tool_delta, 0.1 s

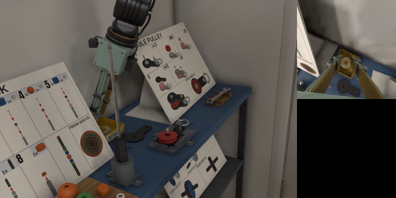R -185 403 923, -40 91 12, 30 1 95, 37. Camera 495, -3 38 92, 100 7 0

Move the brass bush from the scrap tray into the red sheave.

R500500500500501500500
